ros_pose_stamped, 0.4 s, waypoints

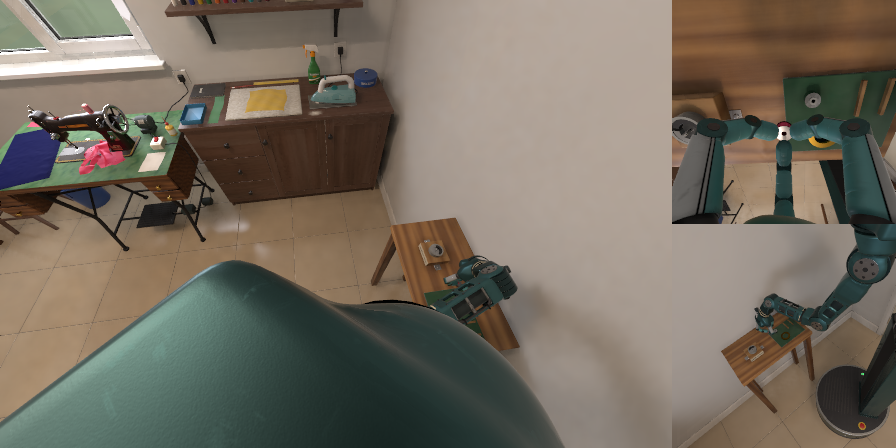R 538 -98 73, 0 1 -100, -95 -31 0, 14, tips 0 -16 136, 14 8 136, -12 7 136. Base. Camera 79 48 847, 37 36 -85, 69 -72 0
pose: {position: {x: 0.5384, y: -0.0984, z: 0.0731}, orientation: {x: -0.809, y: 0.588, z: 0.002, w: 0.002}}
gripper: {position: 0.0143}
thumb: {thumb_x: 0.0000, thumb_y: -0.0157, thumb_z: 0.1360}
index: {index_x: 0.0141, index_y: 0.0081, index_z: 0.1362}
middle: {middle_x: -0.0125, middle_y: 0.0072, middle_z: 0.1360}
base: {forward: 0.0000, left: 0.0000, turn_left: 0.000}

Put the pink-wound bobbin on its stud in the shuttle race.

pose: {position: {x: 0.5965, y: -0.0146, z: 0.0831}, orientation: {x: -0.811, y: 0.585, z: 0.002, w: 0.002}}
gripper: {position: 0.0000}
thumb: {thumb_x: 0.0000, thumb_y: -0.0135, thumb_z: 0.1347}
index: {index_x: 0.0091, index_y: 0.0041, index_z: 0.1322}
middle: {middle_x: -0.0087, middle_y: 0.0051, middle_z: 0.1334}
base: {forward: -0.0002, left: 0.0000, turn_left: 0.000}
